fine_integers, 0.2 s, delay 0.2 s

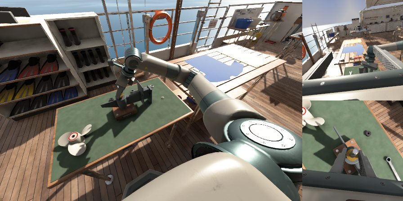R 612 -93 174, 30 35 -89, 76 -65 -1, 37. L 680 118 551, -2 -100 -7, -100 2 2, 128. Base. Camera 126 -39 600, 59 -34 -73, -50 -87 0
61153,-9317,17364,-26123,-11925,-6319,3657,68049,11833,55121,12522,-12592,11467,12800,0,0,0

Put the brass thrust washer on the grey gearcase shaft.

61162,-9323,16721,-26122,-11927,-6331,2791,68042,11854,55118,12509,-12590,11479,12800,-10,20,-5
